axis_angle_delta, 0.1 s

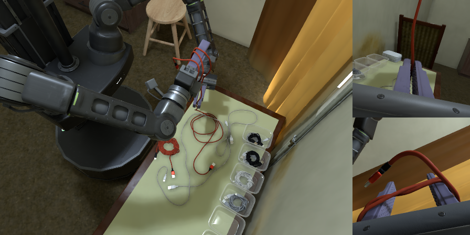R 515 120 508, -7 99 14, 18 -13 98, 59. L 522 118 228, 29 -96 0, -96 -29 0, 7. Camera 719 -361 1045, -25 41 -87, 86 52 0

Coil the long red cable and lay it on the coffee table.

right position: 0.0 0.0 0.0; gripper: 6.0
left position: 0.0 0.1 0.0; rotation: -0.53 0.84 0.15 0.2; gripper: 0.0
